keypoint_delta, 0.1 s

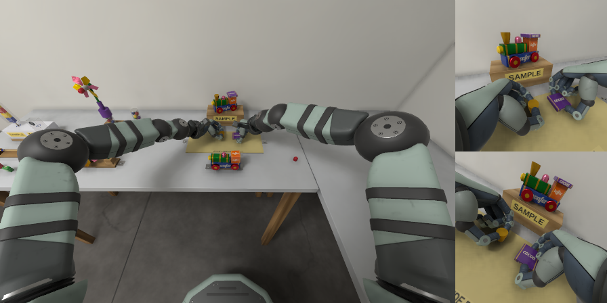R 39 471 522, -41 91 0, 0 0 100, 21, tips 14 16 90, 14 62 91, 5 37 60, -8 34 53. L -18 456 522, 76 65 -1, 0 -1 -100, 7, tips 15 -25 90, 16 -52 91, 5 -37 59, -8 -34 53. Base. Head 0 47. Camera 473, 0 73 68, 100 0 0

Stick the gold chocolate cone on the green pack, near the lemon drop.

R500500499500500516500501486t500507499i501491498m500500497r500500498 L500500500500499507500499493t501492497i500508497m500500497r500500498 B500500500
